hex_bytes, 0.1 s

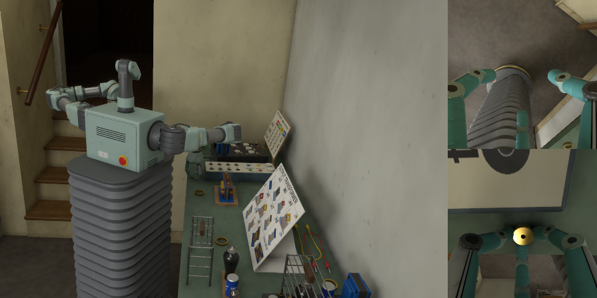R -92 914 1900, 0 100 0, -44 0 -90, 20, tips 0 -21 146, 20 12 146, -10 5 146. L -550 730 2022, 0 100 1, 45 -1 89, 81, tips 0 48 146, 42 -25 146, -42 -24 147. Base. Camera 1779, 3 36 93, 100 -8 0

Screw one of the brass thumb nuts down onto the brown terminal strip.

800800800800800800F568008008007FA7F08008008008008008008008008008006F0800800800800800800800800800800800800
